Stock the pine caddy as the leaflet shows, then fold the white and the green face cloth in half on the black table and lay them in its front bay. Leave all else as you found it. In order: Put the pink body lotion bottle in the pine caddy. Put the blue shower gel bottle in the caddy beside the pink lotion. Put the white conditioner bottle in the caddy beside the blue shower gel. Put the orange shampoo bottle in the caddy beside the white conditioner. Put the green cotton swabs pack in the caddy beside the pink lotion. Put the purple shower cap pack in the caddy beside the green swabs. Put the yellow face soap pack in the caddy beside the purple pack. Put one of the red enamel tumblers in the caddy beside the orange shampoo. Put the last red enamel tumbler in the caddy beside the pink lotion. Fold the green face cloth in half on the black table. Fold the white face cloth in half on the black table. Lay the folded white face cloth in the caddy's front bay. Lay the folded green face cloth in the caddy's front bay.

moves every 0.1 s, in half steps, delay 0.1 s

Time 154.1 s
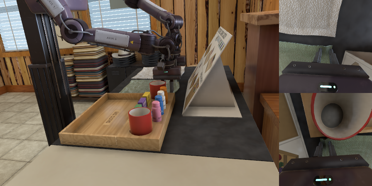C520 R524583472500600500403500526019e436506474 L540583529500600500597500474024e495475574

hold
R498502499500500500493 L495502502501500498493
hold
L497504501
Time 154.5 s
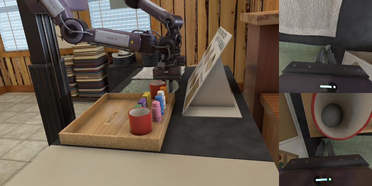C520 R524583472500600500403500526012e436506474 L539583529500600500597500474013e495475574

hold
R498502499500500500494 L497502503500500500494
R497502501500500500494 L497502503500500500494
hold
